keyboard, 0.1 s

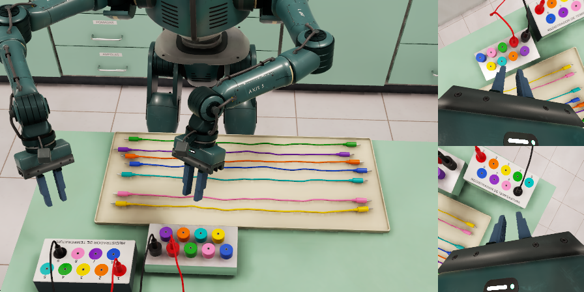R -365 968 733, 13 90 -42, -80 -16 -58, 23. L -59 956 739, -15 90 -41, -78 15 61, 23. Base. Camera 1114, 0 74 68, 100 0 0

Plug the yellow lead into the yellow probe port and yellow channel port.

R> d7 f1 w4 i2 q2 j3 L> d18 f1 w3 i2 e2 l3
